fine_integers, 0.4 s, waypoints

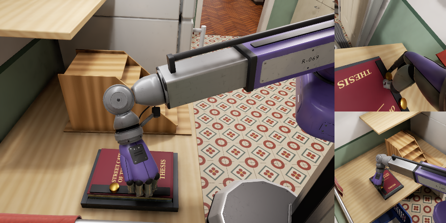R 453 464 58, 0 0 -100, -79 62 0, 7, tips 15 28 122, 16 65 122, 6 36 87, -9 32 78, -18 32 70. Base. Camera 288 774 576, 29 -73 -62, -92 -40 4
45278,46423,5782,-13730,28256,-26,747,1527,2803,12217,1572,6468,12239,601,3631,8667,-880,3162,7807,-1834,3238,6990,0,0,0

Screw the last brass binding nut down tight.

45286,46403,5734,-13665,28295,-39,0,1875,5847,10841,2016,3779,11266,601,3423,8249,-880,3062,7406,-1679,3137,6631,-2,-1,0
